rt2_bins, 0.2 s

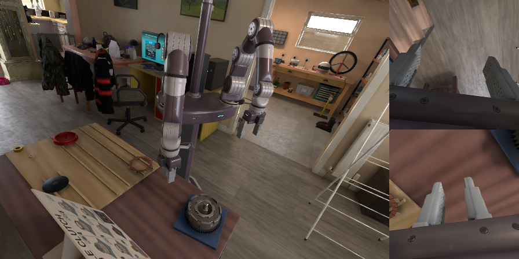R 353 -296 105, 4 1 -100, 99 12 4, 31. L 333 108 238, 0 0 -100, 0 100 0, 94. Base. Camera 841 -518 665, -73 46 -51, 45 88 15

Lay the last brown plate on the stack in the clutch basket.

0 94 113 123 128 129 125 171 128 128 128 128 128 128 0 128 128 128
